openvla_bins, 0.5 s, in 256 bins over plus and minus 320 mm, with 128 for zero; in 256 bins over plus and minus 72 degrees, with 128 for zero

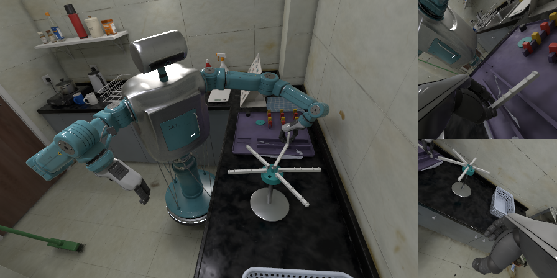R -221 159 579, -8 67 74, 89 38 -25, 52, tips 15 14 124, 21 80 125, 4 80 125. L 412 9 1004, 14 78 61, 95 7 -31, 5, tips 15 -36 124, 24 -56 126, 7 -58 125. Base. Camera 766, -14 -77 -62

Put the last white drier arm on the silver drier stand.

128 128 128 128 128 128 138 128 128 128 128 128 128 128 128 128 127 122 123 127 125 126 0 128 128 128 128 128 128 128 128 128 128 128 128
